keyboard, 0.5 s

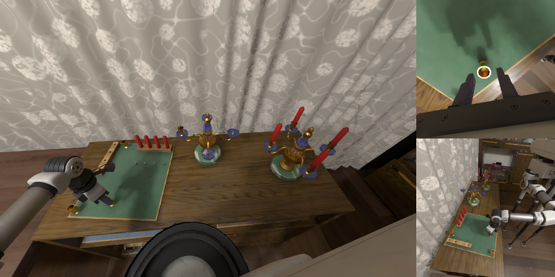R -403 591 234, 0 100 0, 84 0 -54, 42. Base. Camera 1444, 0 73 69, 100 0 0

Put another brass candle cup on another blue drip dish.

> a3 f23 w2
